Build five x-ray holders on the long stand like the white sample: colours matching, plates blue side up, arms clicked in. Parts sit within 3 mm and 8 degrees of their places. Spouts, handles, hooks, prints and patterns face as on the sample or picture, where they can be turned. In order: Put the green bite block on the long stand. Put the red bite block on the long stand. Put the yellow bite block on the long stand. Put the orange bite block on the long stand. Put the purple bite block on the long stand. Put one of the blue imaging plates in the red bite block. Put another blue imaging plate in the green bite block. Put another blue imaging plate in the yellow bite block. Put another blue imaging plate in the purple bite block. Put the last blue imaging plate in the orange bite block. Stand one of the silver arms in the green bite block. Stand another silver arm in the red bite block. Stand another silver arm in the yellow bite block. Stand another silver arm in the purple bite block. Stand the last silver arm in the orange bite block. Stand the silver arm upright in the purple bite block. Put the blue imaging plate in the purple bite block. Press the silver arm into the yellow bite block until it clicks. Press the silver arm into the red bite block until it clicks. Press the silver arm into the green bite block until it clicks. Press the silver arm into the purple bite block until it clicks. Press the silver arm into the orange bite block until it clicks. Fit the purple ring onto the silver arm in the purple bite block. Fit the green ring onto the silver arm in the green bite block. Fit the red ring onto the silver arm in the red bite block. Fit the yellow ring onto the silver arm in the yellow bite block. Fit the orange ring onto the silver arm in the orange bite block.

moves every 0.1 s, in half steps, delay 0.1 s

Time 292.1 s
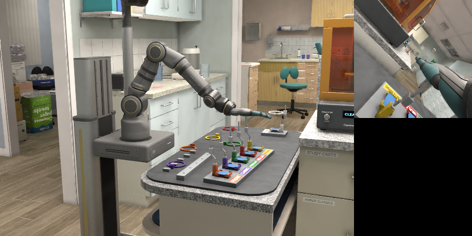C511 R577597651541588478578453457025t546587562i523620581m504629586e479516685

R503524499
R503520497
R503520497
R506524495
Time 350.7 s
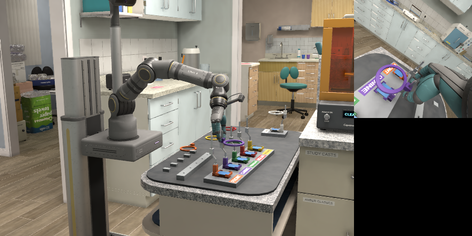C511 R539588595518598490452500412015t513520604i513558605m505537563e470531657

R498442499e499450502
R500446500e500452500
R500450500e500452500
R500456500e501452498
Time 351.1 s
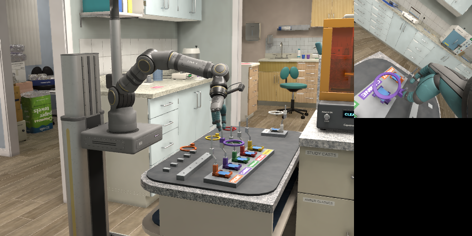C511 R539578595518598491452500412015t513520604i513558605m505537563e470522657

R500464500e501454498
Re501470498
hold
hold
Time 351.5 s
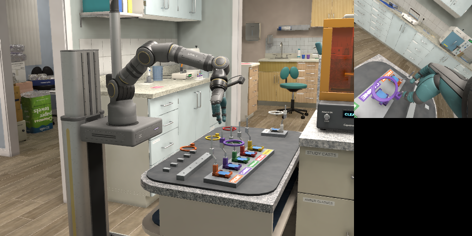C511 R539574595518598491452500412015t513520604i513558605m505537563e470516657

hold
hold
hold
B504497500
B514488500
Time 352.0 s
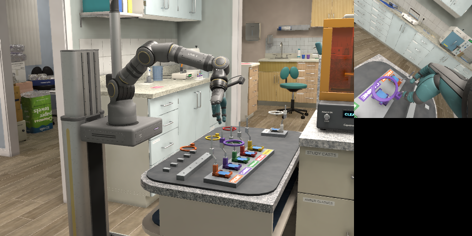C511 R539573595518598490452500412015t513520604i513558605m505537563e471516656

B525478500
R503504490 B532472500
B531473501
B522480501
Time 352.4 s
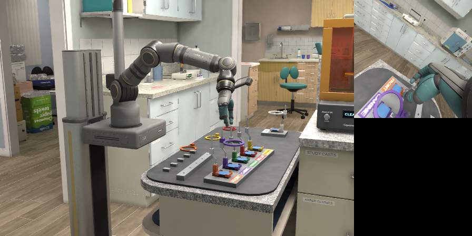C511 R546574579518598491452500412015t513520604i513558605m505537563e478516642

B510491500
hold
hold
hold
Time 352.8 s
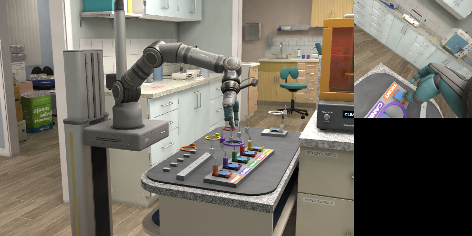C511 R547573577518598490452500412015t513520604i513558605m505537563e479516639

hold
R495494522504494499500
R489488549509486497500
R482480584516476495500
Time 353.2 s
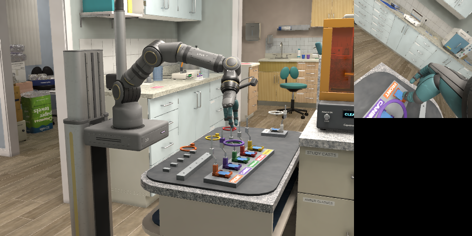C511 R547573581519598493455503411015t513520604i513558605m505537563e477513640

R477480606523470495500
R476484622526466496500
R477494627528464496500
R481508628528466496500
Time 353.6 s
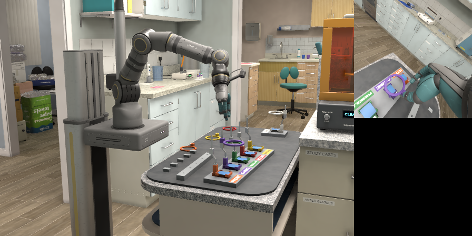C511 R543570599522597509471515405015t513520604i513558605m505537563e468504646

R484520629528468498500e459468537
R491536627526470498500e472478529
R494548624523472499500e482486524
R500558620517476499500e496494518
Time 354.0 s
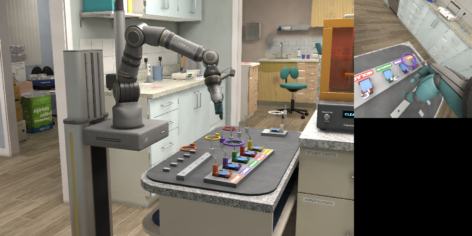C511 R541575623520594528491530405015t513520604i513558605m505537563e460497653

R505564617513480498500
R510570614507482498500
R515572614501484498500
R518574615492484500500
